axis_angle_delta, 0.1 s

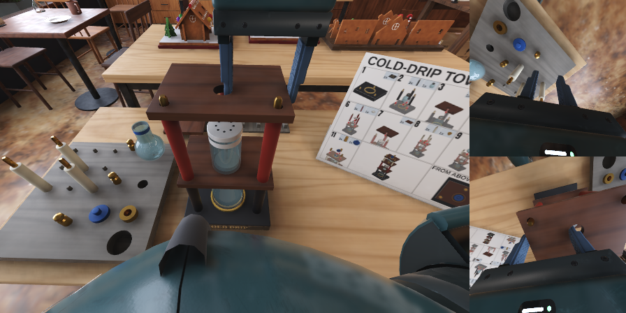R 331 -93 1036, 0 1 -100, 21 98 1, 74. L 330 360 926, 1 1 -100, -33 94 0, 36. Base. Head -11 49. Camera 106 -15 1175, 64 -12 -76, -19 -98 0

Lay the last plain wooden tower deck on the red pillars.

right position: 0.0 0.0 -0.5; rotation: 0.90 -0.43 -0.11 0.2; gripper: 6.6
left position: 0.0 0.0 0.0; rotation: 0.42 0.90 -0.15 0.1
base: 0.0 0.0 0.0
